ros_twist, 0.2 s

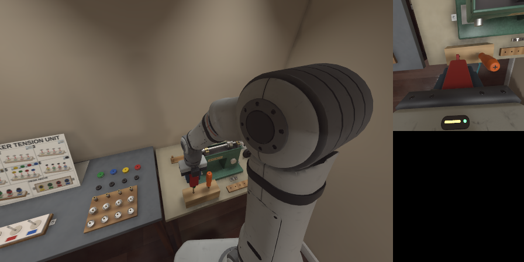R 381 147 200, 1 0 -100, 28 -96 0, 42. Base. Camera 10 147 767, 79 -3 -62, -4 -100 0

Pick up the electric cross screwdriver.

twist: {linear: {x: 0.010, y: -0.002, z: 0.165}, angular: {x: 0.00, y: 0.00, z: 0.00}}
gripper: {position: 0.030}
cmd_vel: {linear: {x: 0.000, y: 0.000}, angular: {z: 0.00}}
